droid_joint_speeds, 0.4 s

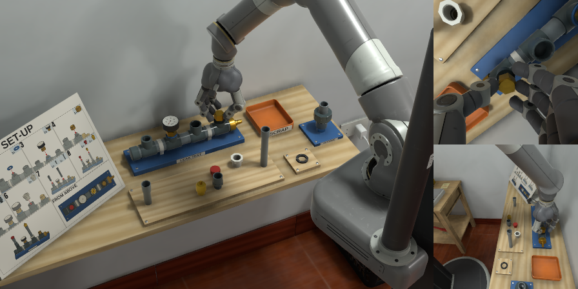R joints 11 54 10 87 -21 43 -37, 690 -34 95, 6 3 -100, 88 48 7, 24, tips 0 -23 176, 30 18 177, 0 24 178, -30 17 177. Torso joints 874. Base. Camera -484 941 1395, 56 -46 -68, -64 -77 -1

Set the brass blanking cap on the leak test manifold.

[-0.42, 0.04, -0.54, -0.12, 0.51, 0.17, 1.69, 0.94, 0.000, -0.002, 0.002, 0.000, 0.000, 0.000, 0.000, 0.000, 0.000, 0.000, 0.000, 0.000, 0.000, 0.000, 0.000, 0.000]
